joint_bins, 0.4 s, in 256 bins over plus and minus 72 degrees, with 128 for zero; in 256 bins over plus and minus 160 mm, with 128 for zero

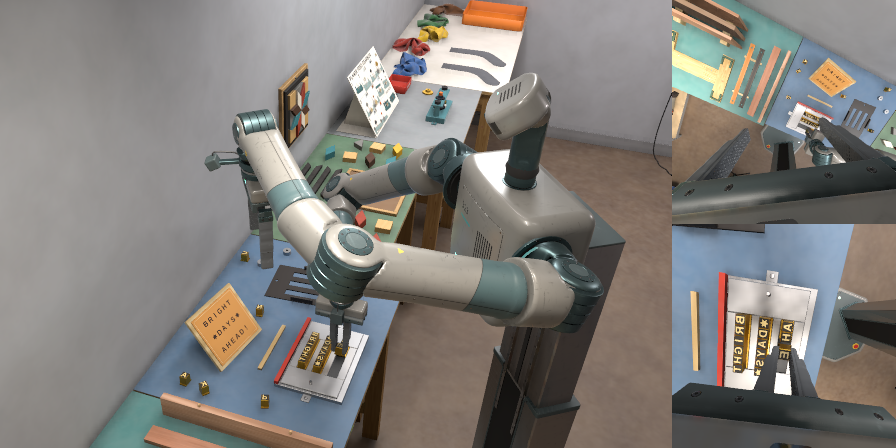R joints 35 50 -75 132 -135 91 21, 349 -223 68, 0 0 -100, -84 55 0, 19. L joints 107 1 -80 78 105 -103 81, 569 -103 544, 0 0 -100, 0 -100 0, 128. Torso joints 934. Base. Camera 729 989 1359, -23 -79 -57, -96 26 3

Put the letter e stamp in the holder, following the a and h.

125 128 127 124 124 124 126 1 128 128 128 128 128 128 128 255 128 128 128 128
